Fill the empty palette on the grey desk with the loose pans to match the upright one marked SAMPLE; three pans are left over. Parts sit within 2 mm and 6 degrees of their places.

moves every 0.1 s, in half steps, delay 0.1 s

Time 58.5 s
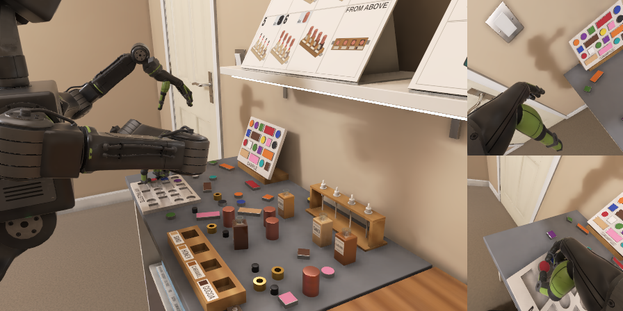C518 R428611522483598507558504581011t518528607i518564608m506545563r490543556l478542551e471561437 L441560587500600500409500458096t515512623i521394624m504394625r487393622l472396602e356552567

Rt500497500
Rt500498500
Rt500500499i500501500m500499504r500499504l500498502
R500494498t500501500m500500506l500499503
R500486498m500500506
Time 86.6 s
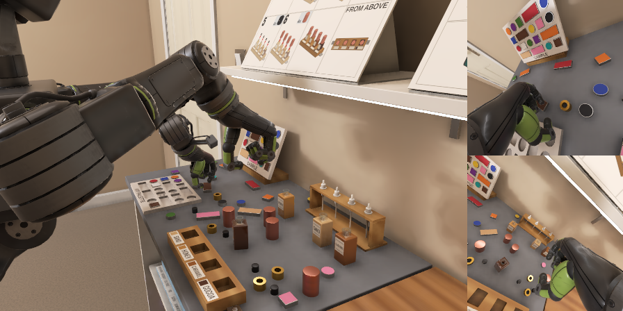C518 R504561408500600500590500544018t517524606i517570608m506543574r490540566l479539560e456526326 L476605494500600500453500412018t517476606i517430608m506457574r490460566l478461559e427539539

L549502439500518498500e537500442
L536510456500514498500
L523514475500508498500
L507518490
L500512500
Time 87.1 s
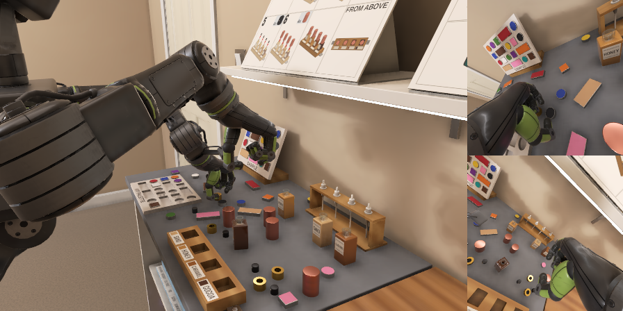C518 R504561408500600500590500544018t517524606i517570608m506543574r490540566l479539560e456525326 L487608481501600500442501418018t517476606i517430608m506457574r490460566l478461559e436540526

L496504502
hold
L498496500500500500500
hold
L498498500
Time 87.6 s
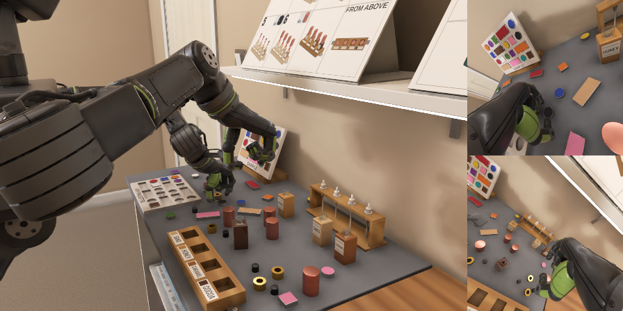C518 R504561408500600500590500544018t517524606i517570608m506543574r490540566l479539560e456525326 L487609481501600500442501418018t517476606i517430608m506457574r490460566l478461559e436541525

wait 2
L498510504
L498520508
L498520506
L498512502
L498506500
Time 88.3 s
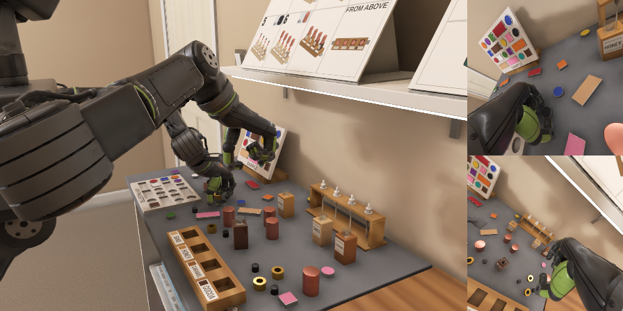C518 R504561408500600500590500544018t517524606i517570608m506543574r490540566l479539560e456525326 L487613482501600500442501418018t517476606i517430608m506457574r490460566l478461559e436543525

hold
hold
Lt501494500i501506500
Lt500493500i500502500
Lt500497499i500503499m500500499r500500499l501500499
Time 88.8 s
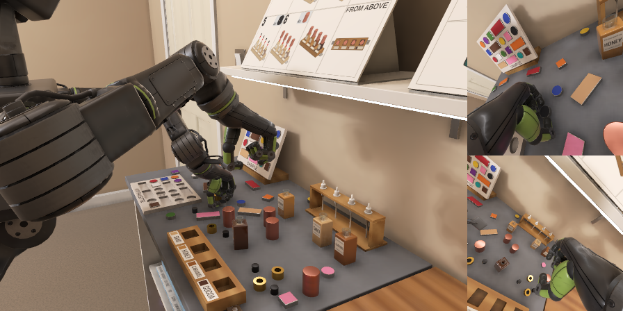C518 R504561408500600500590500544018t517524606i517570608m506543574r490540566l479539560e456525326 L487614482501600500442501418013t517473607i517433608m506457574r490460566l478461559e436544525

Lt500503500i500501500m500500501r500500501l501500500
Lt500501499i501504499m500500499r500500499
Lt500497499i501505499m500500497r500500497l500500498
L498496502t500494498i501506498
L498492502m500500497r500500497l501500497
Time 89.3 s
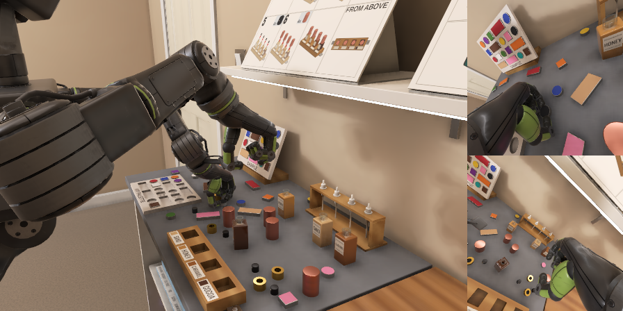C518 R504561408500600500590500544018t517524606i517570608m506543574r490540566l479539560e456525326 L487614482501600500442501418012t517473606i518436607m506457572r490460565l479461558e436544525

L498486500t501494498i501506498m500500497r500500497l501499498
L498474500m500500497l501499498
L496468502i501507498m500500497r500500497l500500498
L496476502m500500497l500500498
L498490500i501507497m500500497r500499497l500500498
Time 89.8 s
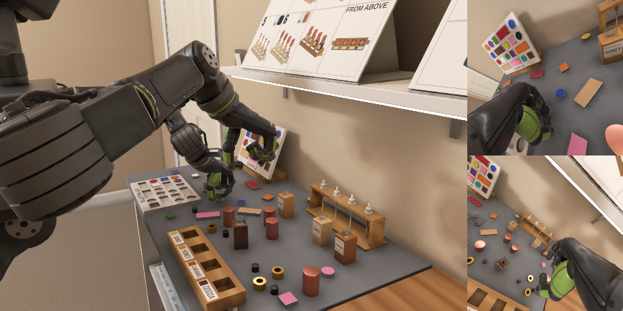C518 R504561408500600500590500544018t517524606i517570608m506543574r490540566l479539560e456525326 L487608482501600500442501418011t518472606i518436608m506457567r491460560l479460554e436542526

hold
Lm500499498l500499498
L496496502m500499498r499499499
L490488503498500500500
L480480505494500498500
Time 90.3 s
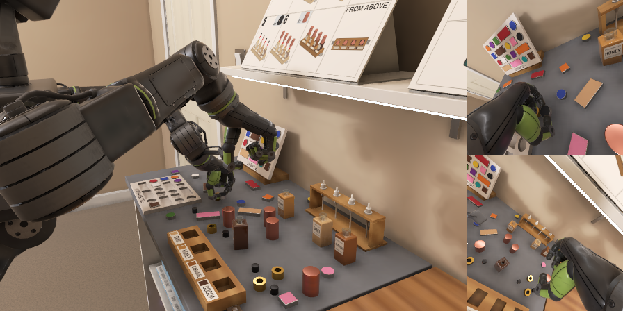C518 R504561408500600500590500544018t517524606i517570608m506543574r490540566l479539560e456525326 L487608482501600500442501418011t518472607i518436608m506456564r490459557l479459551e435541526

Re498502500 L456484506492502496500r500499499l500499499e482488533
L434492510490502495500e472494544
L419498513488500495500e467504550
L415498513486500495500e461502552
L417500513486500497500
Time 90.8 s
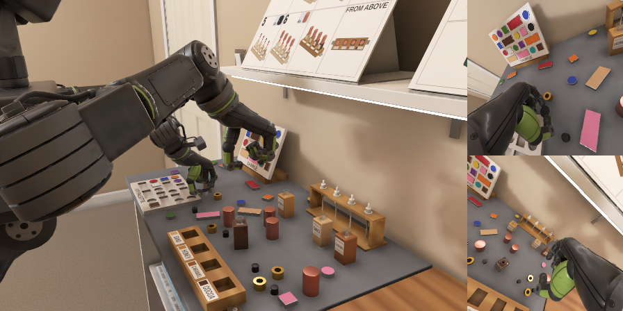C518 R504560408500600501590500544018t517524606i517570608m506543574r490540566l479539560e456526326 L472605484505599491442496419011t518472607i518436608m506456563r490458556l478458550e429540536

L423502512488500499500
L438504509492500498500
L456510504496500498500
L476514503
L492512502
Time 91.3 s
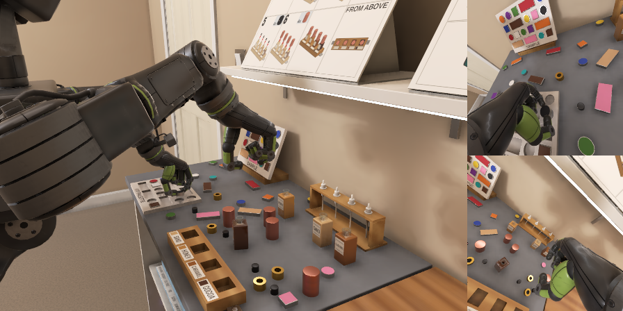C518 R504561408500600500590500544018t517524606i517570608m506543574r490540566l479539560e456525326 L456607485508598483441491420011t518472607i518436608m506456563r490458556l478458550e421542545

hold
L498502500
hold
hold
hold
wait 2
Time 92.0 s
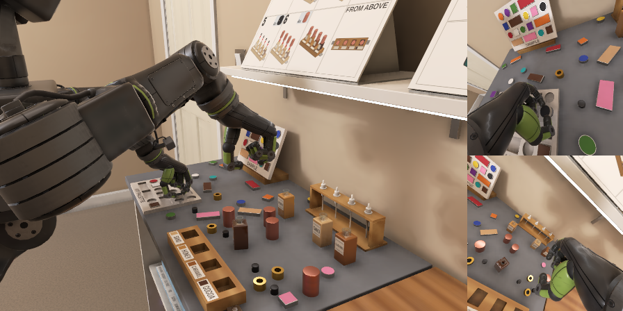C518 R504561408500600500590500544018t517524606i517570608m506543574r490540566l479539560e456525326 L456609485507598483441491420011t518472607i518436608m506456563r490458556l478458550e421544546

L500502502498500500500
L500506502
L498508504
L498506502
L496504504
L496502506t499495497m500499500r500499500
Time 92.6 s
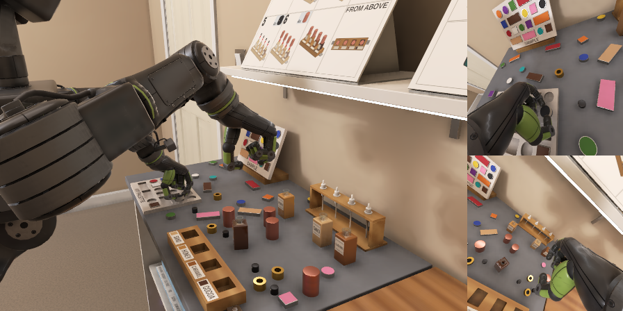C518 R504561408500600500590500544018t517524606i517570608m506543574r490540566l479539560e456525326 L456610486507598483441490420011t518472607i518436608m506456563r490458556l478458550e420545546

hold
L498500502
L498500500506500504500
L500500500515500509500
L500500498519498511500
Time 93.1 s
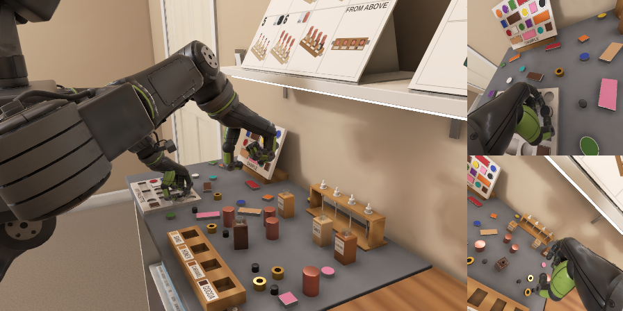C518 R504561408500600500590500544018t517524606i517570608m506543574r490540566l479539560e456525326 L456611486506599484441491420012t518472607i518436608m506455563r490457556l478458550e421545546

L500500498519500509500e532490464
hold
hold
hold
hold
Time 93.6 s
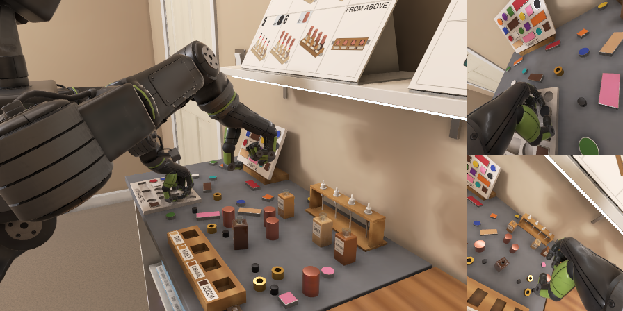C518 R504561408500600500590500544018t517524606i517570608m506543574r490540566l479539560e456525326 L456611486500600496442496419012t518472607i518436608m506455563r490457556l478458550e426543540

hold
Lt500496498i501505498
Lt500499499i500502499
Lt500501500i500499500
Lt500502500i500498500
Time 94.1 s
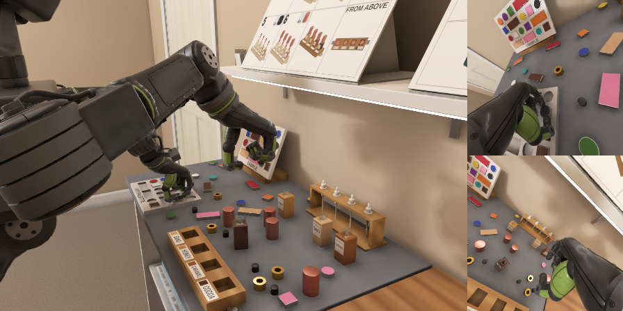C518 R504561408500600500590500544018t517524606i517570608m506543574r490540566l479539560e456525326 L456611486500600496442496419012t518472607i518436608m506455563r490457556l478458550e426543540

hold
Li500498500m500500501r500500501l500500501
Lm500501505r500503503l500501503
L498492500m500502507r500503504l501503504
L500484500t499503500i499497500m500502508r500501506l500501504
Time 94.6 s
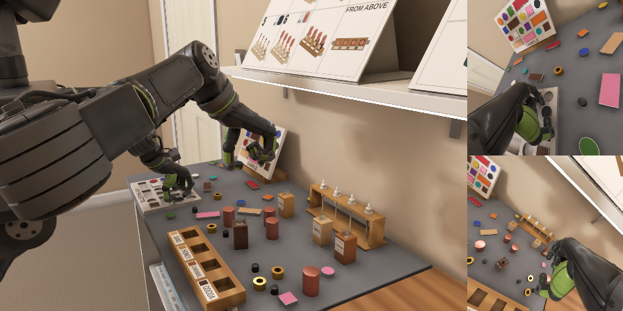C518 R504561408500600500590500544018t517524606i517570608m506543574r490540566l479539560e456525326 L456611486500600496442496419015t518474607i518433608m506455565r490458557l478459552e426543540

L508474500502500500500m500500506r500500505l500501502
L522470499m500500504r500501503l500500502e509464487
L550478493502500500500r500500502e519456475
L575488488502500500500r500500502l501500502e526468462
L589496485502500500500
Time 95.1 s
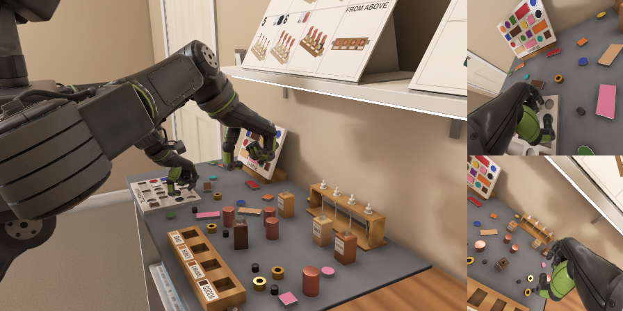C518 R504560408500600500590500544018t517524606i517570608m506543574r490540566l479539560e456525326 L462606485500600497442497419018t517477607i517430608m506457574r490460564l478461556e428537537

L591496487502500498500l500500502
L589496487502500498500r500500501l500500502
L587496487502500498500
L583496487502500498500
L575498488502500498500
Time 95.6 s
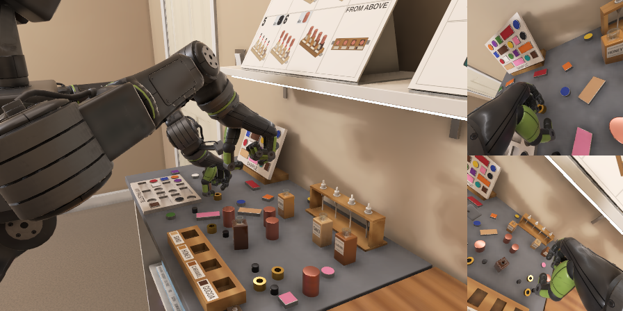C518 R504561408500600500590500544018t517524606i517570608m506543574r490540566l479539560e456525326 L486605482499600499442499418018t517477607i517430608m506457574r490460566l479461559e435536526

L556506491
L536514494502500498500
L516518499
L502514500
L498506500
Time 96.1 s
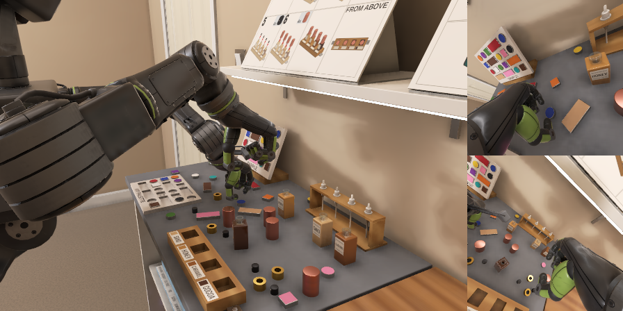C518 R504561408500600500590500544018t517524606i517570608m506543574r490540566l479539560e456525326 L500608480500600501442500418018t517477607i517430608m506457574r490460566l479461559e439540518

hold
hold
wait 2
L496512506
L496522508498502498500
L498522508
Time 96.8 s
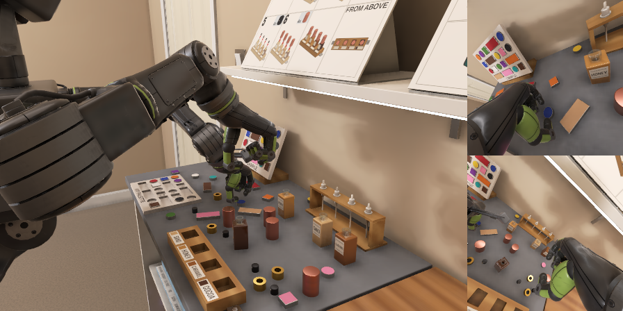C518 R504561408500600500590500544018t517524606i517570608m506543574r490540566l479539560e456525326 L500610480500600501442500418018t517477607i517430608m506457574r490460566l479461559e439541518

L498512504
L498504502
hold
Lt501494500i501506500
L498498500t500492500i500503500
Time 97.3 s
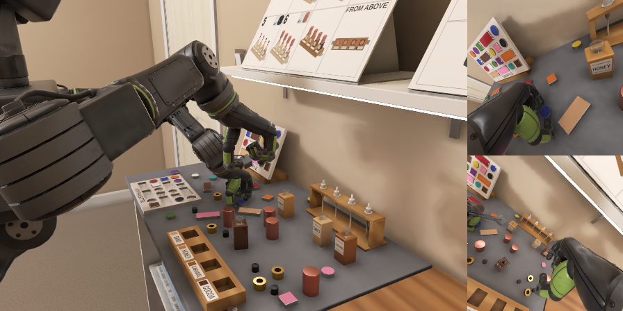C518 R504561408500600500590500544018t517524606i517570608m506543574r490540566l479539560e456525326 L500614481501600500442500419018t517477607i517430608m506457574r490460566l479461559e439543519

Lt500497499i500503499m500500499r500500499l500500499
Lm500499500r499500500l500500501
Lt500502499i501504499r500500499l501500500
Lt500498499i501506498m500500497r500500497l501500498
Lt501496499i501506498
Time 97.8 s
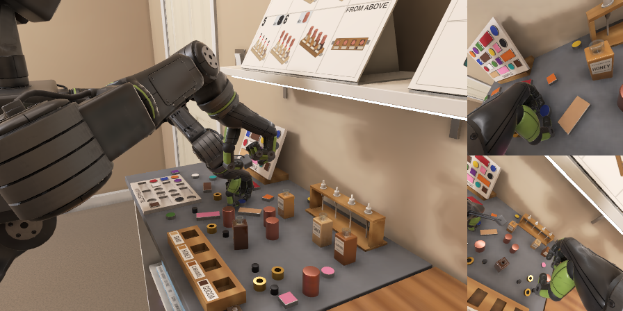C518 R504561408500600500590500544018t517524606i517570608m506543574r490540566l479539560e456525326 L500614481501600500442500419013t517473606i517434607m506456574r490460566l479461559e439543519

L498492500m500500497r500500497l500500497
L498484500t501494498i501506498m500500497r500500497l500500498
L498474502m500500497l501500498
L496468502t500494498m500500497r500500497l501499498
L496476502i501507498m500500497l500499498
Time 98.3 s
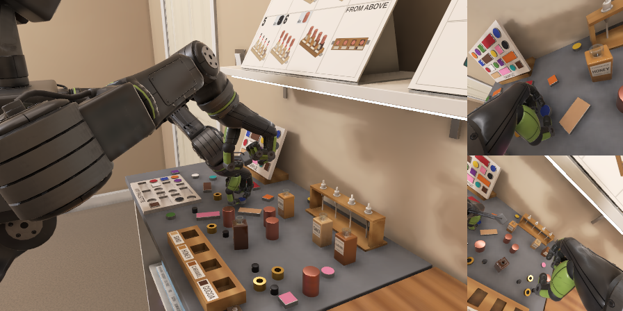C518 R504561408500600500590500544018t517524606i517570608m506543574r490540566l479539560e456525326 L500612480501600500442500419011t518472606i518436607m506456569r490460561l479461556e439542519

Lm500500497r500499497l500500498
Lm500500497l500500498
hold
L498494500m500499498r499499498l500499499
L490482501498500500500
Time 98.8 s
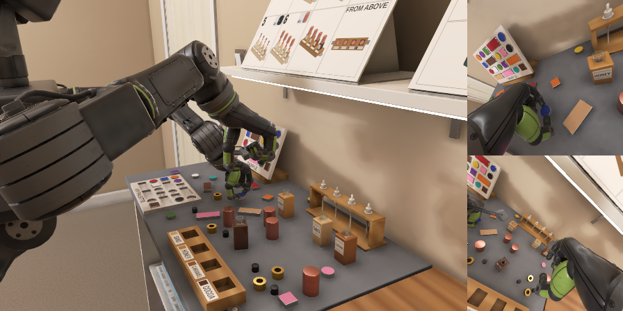C518 R504561408500600500590500544018t517524606i517570608m506543574r490540566l479539560e456525326 L500608481501600500442500419011t518472607i518436608m506456564r490459558l479460552e439541520

L476468503496500498500
L451464511492500496500r500498499l500499499
L425466518490500497500e467474560
L403478525488500497500
L394492530488500495500
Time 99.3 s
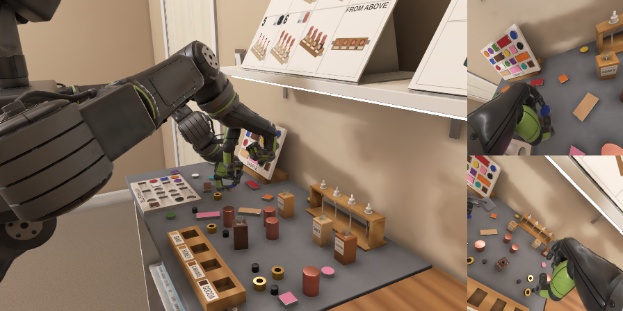C518 R504561408500600501590500544018t517524606i517570608m506543574r490540566l479539560e456525326 L490602482503600494441497419011t518472607i518436608m506455563r490457556l478458551e434536528

L400510530488500497500
L411522527488500499500
L431530520490500499500e462516540
L453532513
L474526507498500500500
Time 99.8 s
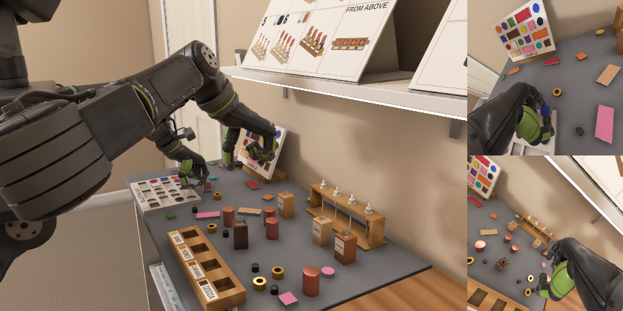C518 R504560408500600500590500544018t517524606i517570608m506543574r490540566l479539560e456526326 L467605489507598484441491420011t518472607i518436608m506455563r490457556l478458551e421539545

L488518503
L496508502
hold
hold
hold
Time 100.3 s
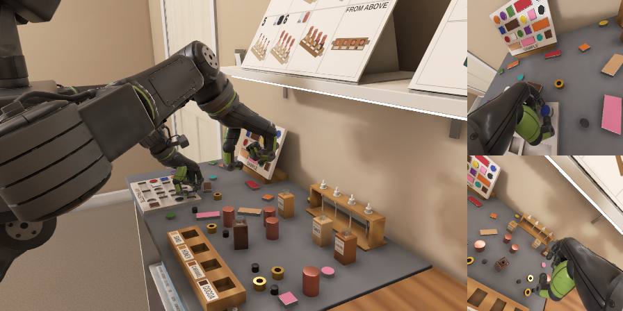C518 R504561408500600500590500544018t517524606i517570608m506543574r490540566l479539560e456526326 L464609490507598483441490420011t518472607i518436608m506455563r490457556l478458551e420541547

L498498500
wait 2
L498502500
L500506502
L500508502500498498500
L498506502
L496502504500500500500
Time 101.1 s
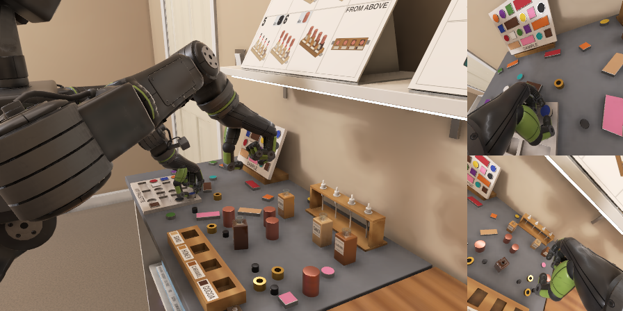C518 R504561408500600500590500544018t517524606i517570608m506543574r490540566l479539560e456526326 L464611490508598483442491419011t518472607i518436608m506455563r490457556l478458551e420542547

L494500506
L496500504
L498500500502500500500
L498500500508500504500
L500500498514500507500
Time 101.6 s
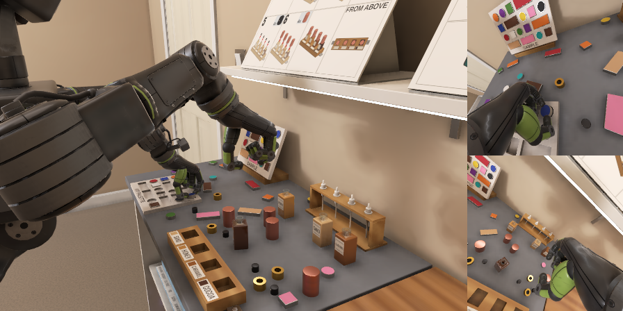C518 R504561408500600500590500544018t517524606i517570608m506543574r490540566l479539560e456526326 L464611490507599484442491419011t518472607i518436608m506455563r490457556l478458551e420543547

L500500498519500509500
L500500498518500507500
L498498500512500505500
hold
hold
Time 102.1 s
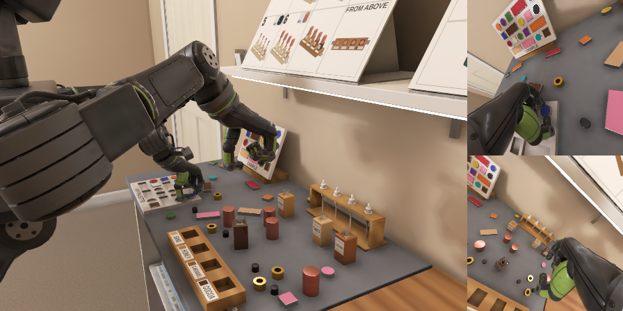C518 R504561408500600500590500544018t517524606i517570608m506543574r490540566l479539560e456526326 L464611490500600498442498419011t518472607i518436608m506455563r490457556l478458551e426542540

hold
hold
L498500500t500496498i501505497
Lt500499499i500502499
Lt500501500i500499500
Lt500503500i500498500
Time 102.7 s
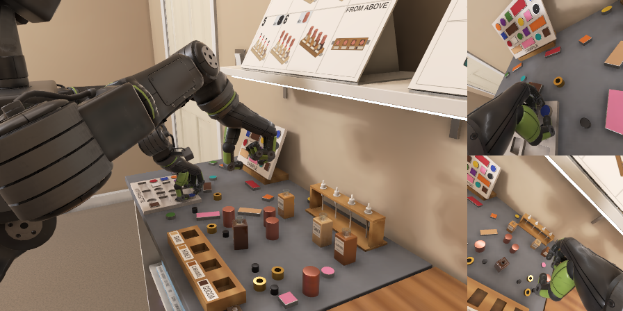C518 R504561408500600500590500544018t517524606i517570608m506543574r490540566l479539560e456525326 L464612490500600498442498418011t518472607i518435608m506455563r490457556l478458551e426542540

Li500498500
Lt500501500
L498496500
L498490500
L498482504t499502500i499496500m500501502r500501502l500501501
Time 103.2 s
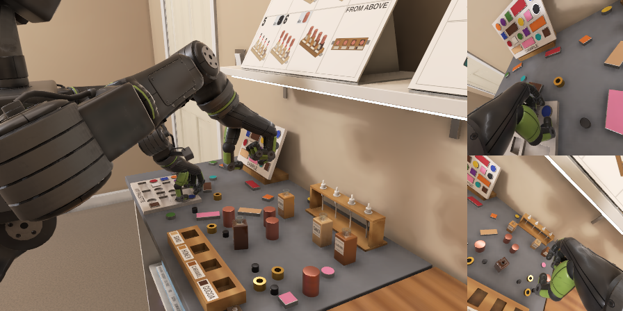C518 R504561408500600500590500544018t517524606i517570608m506543574r490540566l479539560e456525326 L464611490500600498442498418015t518474607i517433608m506455563r490457556l478458551e426542540

L499474518m500501506r500502504l500502504
L504470538500498500500m500502507r500503505l501503504e475472527
L508478570m500501507r500501506l501501505e456474543
L511492596500496500500m500500505e441482553
L514498607502496498500m500499504r500500504l500500503
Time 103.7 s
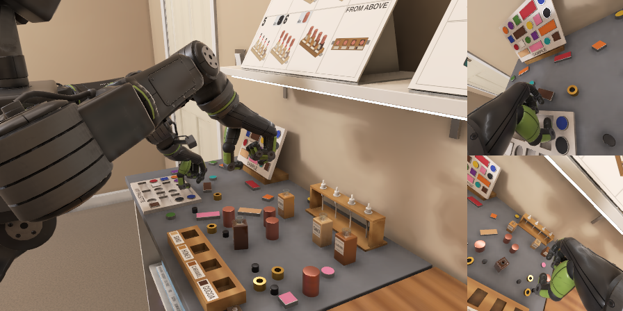C518 R504561408500600501590500544018t517524606i517570608m506543574r490540566l479539560e456525326 L465606501500600498443498418018t517476607i517430608m506457571r490460562l479461556e420537546

L514496609502496498500
L514496609r500500502l500500502
L514496609502496500500e436492538
L512498609r500500501e444492529
L512496607502496500500e451496523
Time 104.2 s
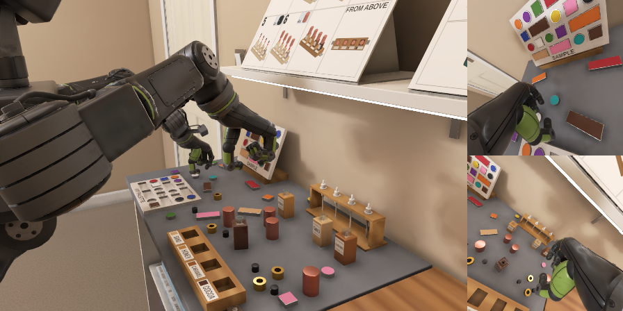C518 R504561408500600500590500544018t517524606i517570608m506543574r490540566l479539560e456526326 L469606530500600499446499416018t517476607i517430608m506456574r490459566l478461559e403535559

L514496607e457498518
L514498607502496500500
L514496601
L511498592502498498500
L508506572502498498500
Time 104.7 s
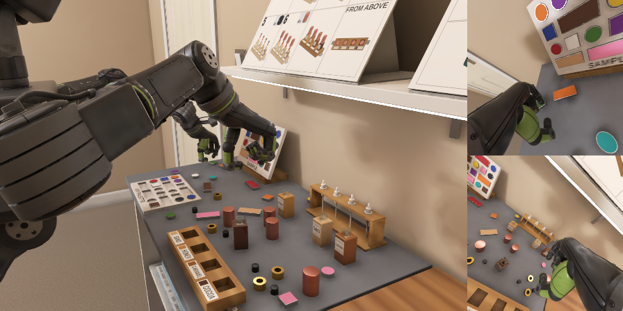C518 R504561408500600500590500544018t517524606i517570608m506543574r490540566l479539560e456526326 L473606559499600500448499415018t517476607i517430608m506456574r490460566l478461559e392535564

L505512550
L501516524
L498514506
L498508498
Le506492498
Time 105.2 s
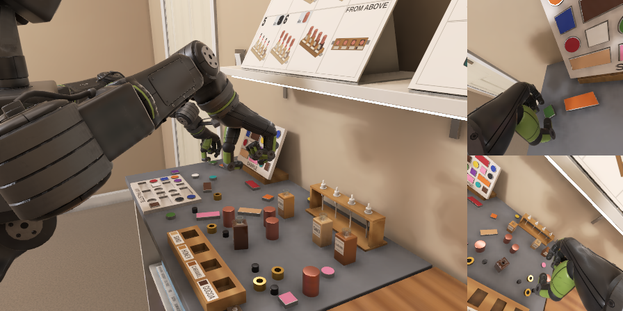C518 R504561408500600500590500544018t517524606i517570608m506543574r490540566l479539560e456526326 L474609568500600500449500414018t517476607i517430608m506456574r490460566l478461559e390537564

hold
hold
hold
L500510504
L500520506
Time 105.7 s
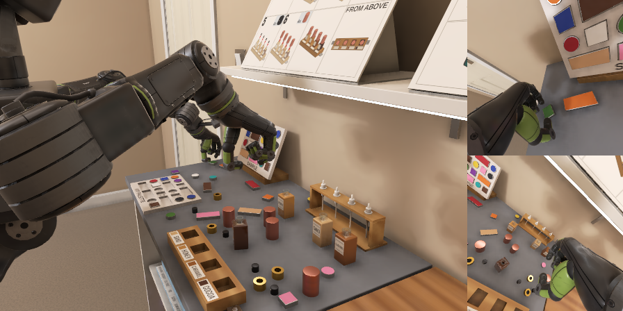C518 R504560408500600500590500544018t517524606i517570608m506543574r490540566l479539560e456526326 L474610568500600501449500414018t517476607i517430608m506456574r490460566l478461559e390536564

L500520504
L498512502
hold
hold
Lt501494500i501506500
Lt500493500i500503500
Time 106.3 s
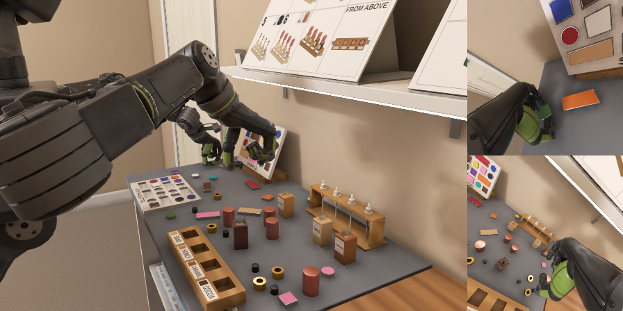C518 R504561408500600500590500544018t517524606i517570608m506543574r490540566l479539560e456526326 L475614569500600500449500414018t517476607i517430608m506456574r490460566l478461559e391538564

Lt500497499i500503499m500500499r500500499l501500499
Lt499503499m499500500r500501500l501500500
Lt500502499i501504499m500500499r500500499
Lt501498499i501505499m500500497r500500497l500500498
Lt501495498i501506498
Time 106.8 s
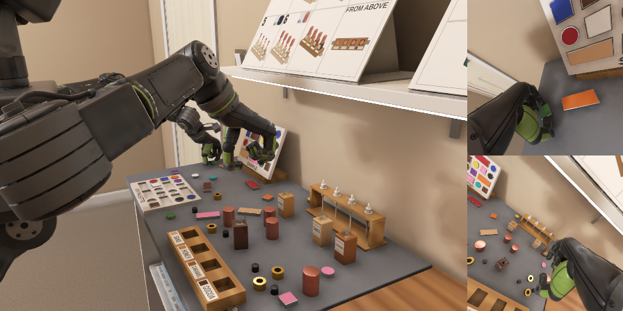C518 R504561408500600500590500544018t517524606i517570608m506543574r490540566l479539560e456526326 L475614569500600501449500414014t517474606i517434607m506456574r490460566l479461559e391538564

L498492498m500500497r500500497l501500497
L498486500t500494498i501506498m500500497r500500497l501499498
L498474500m500500497l501499498
L498468500m500500497r500500497l500500498
L500476498i501507497m500500497l500500498
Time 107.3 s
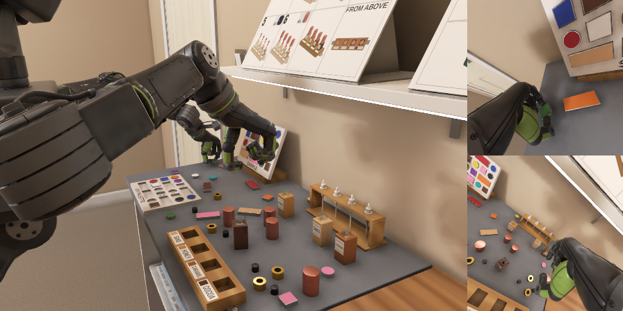C518 R504561408500600500590500544018t517524606i517570608m506543574r490540566l479539560e456526326 L475611569500600501449501414011t518472606i518435608m506456568r490460561l479460555e390538564

Lm500500497r500499497l500500498
hold
L498498500m500499498r500499498l500499498
L496496498
L493488490500504498500
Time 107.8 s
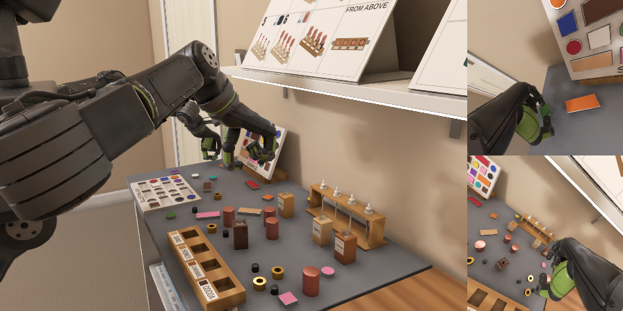C518 R504561408500600500590500544018t517524606i517570608m506543574r490540566l479539560e456526326 L475608569500600500449500414011t518472606i518435608m506456564r490459558l479459552e390537564

L491482478498510498500m500499499r499499499l500499499
L479484455494518498500
L470492432492524496500
L465496416492526496500r500498499e468494508
L461498410490528499500
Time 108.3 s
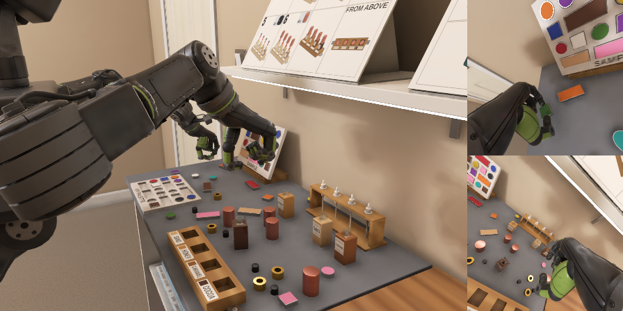C518 R504561408500600500590500544018t517524606i517570608m506543574r490540566l479539560e456526326 L471605559502600497439499421012t518472606i518435608m506454563r490458556l478458551e384536566

L461498408490530501500
L459500408490530501500
L461500408488530501500
L461498410488530501500
L463500414490528501500e498498500
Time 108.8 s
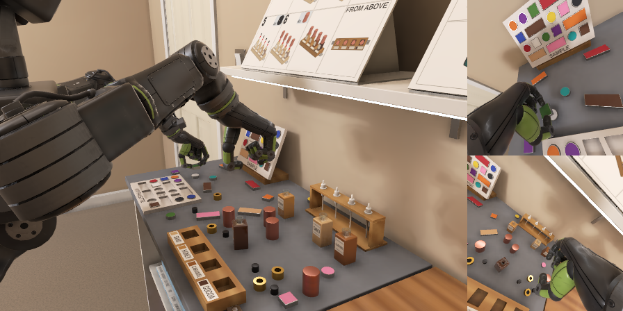C518 R504560408500600500590500544018t517524606i517570608m506543574r490540566l479539560e456526326 L461606534500599488420493440012t518472606i518435608m506454563r490457555l478458551e379536567

L466504422490524501500
L472506437492518500500
L479508455496512502500
L489510475
L495512490498502500500
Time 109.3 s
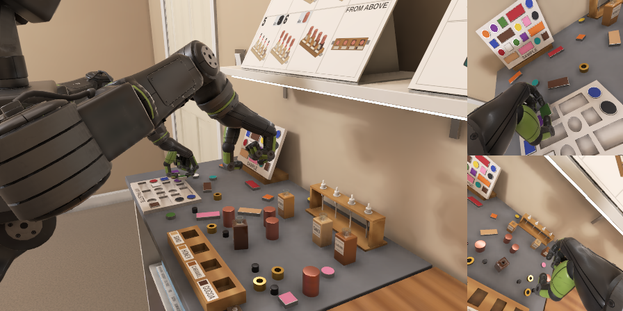C518 R504560408500600500590500544018t517524606i517570608m506543574r490540566l479539560e456526326 L453607517497598482410489457012t518472606i518435608m506454563r490457555l478458551e380537567

L498508498
hold
hold
Lt499496498
hold
hold
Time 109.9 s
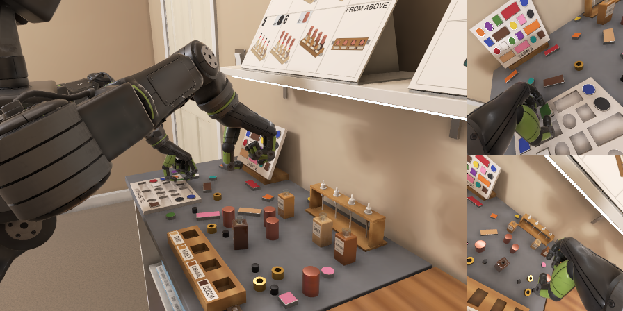C518 R504560408500600500590500544018t517524606i517570608m506543574r490540566l479539560e456526326 L453609514496598481410489459012t518472606i518435608m506454563r490457555l478458551e380538567

hold
L498502502498502500500
L498506502498502498500
L498508502
L500508502
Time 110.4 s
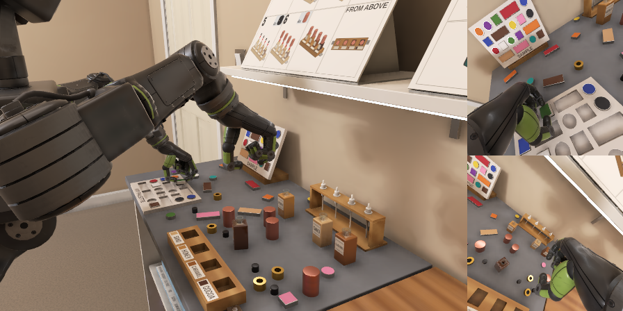C518 R504560408500600500590500544018t517524606i517570608m506543574r490540566l479539560e456526326 L453610514497598480409489460012t517472606i518435608m506454563r490457555l478458551e379539567

L502504506
L500502506
L500500504
L500502502
L500502500508500500500
